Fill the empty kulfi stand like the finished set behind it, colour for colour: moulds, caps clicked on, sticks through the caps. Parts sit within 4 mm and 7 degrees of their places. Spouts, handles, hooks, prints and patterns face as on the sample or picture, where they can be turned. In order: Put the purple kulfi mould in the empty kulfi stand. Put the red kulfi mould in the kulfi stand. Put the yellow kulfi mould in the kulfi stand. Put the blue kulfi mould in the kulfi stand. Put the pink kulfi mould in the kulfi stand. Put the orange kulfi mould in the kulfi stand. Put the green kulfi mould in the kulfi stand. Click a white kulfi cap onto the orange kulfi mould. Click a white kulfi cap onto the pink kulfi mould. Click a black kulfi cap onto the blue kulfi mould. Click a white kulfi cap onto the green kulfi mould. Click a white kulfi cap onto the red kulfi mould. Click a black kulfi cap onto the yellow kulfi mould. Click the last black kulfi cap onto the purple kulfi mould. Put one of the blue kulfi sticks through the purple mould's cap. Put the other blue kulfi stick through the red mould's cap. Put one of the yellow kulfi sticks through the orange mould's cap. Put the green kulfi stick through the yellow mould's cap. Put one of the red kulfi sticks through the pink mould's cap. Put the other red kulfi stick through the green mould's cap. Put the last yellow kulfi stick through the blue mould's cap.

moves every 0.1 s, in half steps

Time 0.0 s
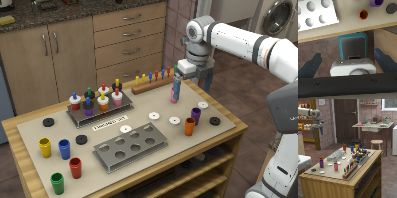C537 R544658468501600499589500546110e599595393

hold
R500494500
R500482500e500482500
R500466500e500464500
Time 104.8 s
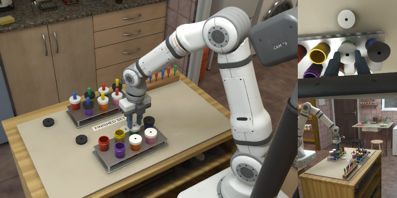C537 R498705478500600501583500556030e553584437

R500532500498500499500
hold
hold
R500514500
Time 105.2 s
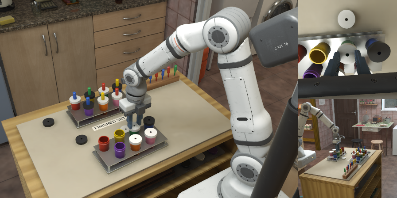C537 R498705478499600500583500557030e553584438

R500498500
R496482505
R490470516
R479474535
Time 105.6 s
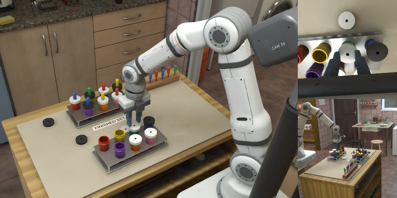C537 R497702480500600500582500557030e554583437

R469488551500500500530
R467512552
R475534542
R482560528
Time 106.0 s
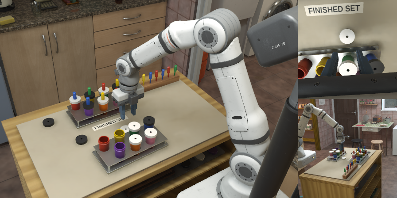C537 R491702489500600500582500557038e548588444

R488574517
R495566509
R499546504
R500522500
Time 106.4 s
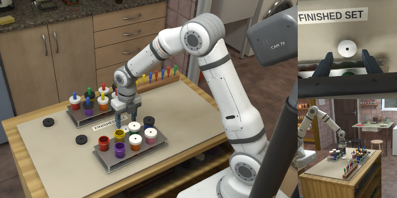C537 R489716492500600500583500557060e541594450

R501508498
hold
hold
R500516500
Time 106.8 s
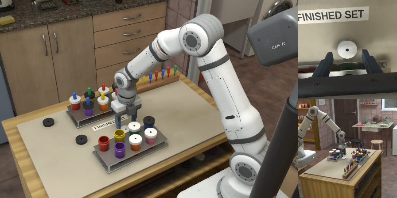C537 R489718492500600500582500557060e541594450

R499532502
R499534502
R500526500500500500460
R501514498500500500460
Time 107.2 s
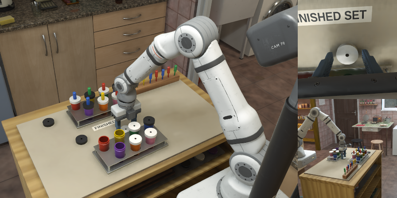C537 R489724492500600500582500557060e538597452

R500506500500500500460
hold
R500500500500500500460
R500500500500500500490
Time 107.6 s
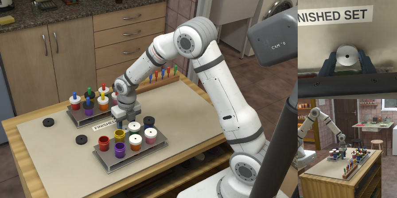C537 R489725492500600500582500557045e538597453

R500500500500500500490
R500500500500500500490
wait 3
R501480498
R501458498
R499428496
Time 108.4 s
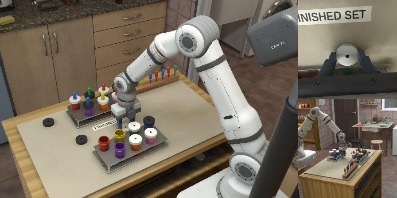C537 R489721492500600500582500557045e539595451

R496406492
R491396484
R486396474
R477400462
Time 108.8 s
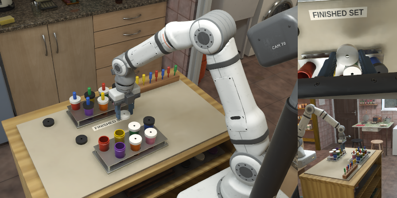C537 R488703490500600500582500557045e548588443

R471406450
R462418438
R457432430
R456452427
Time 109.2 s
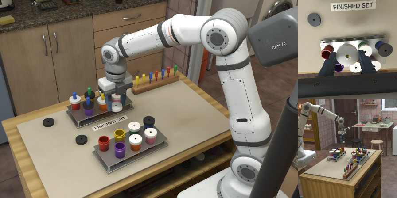C537 R479682477500600500582500557045e552583434

R459476430
R465508443
R471538456
R479568469
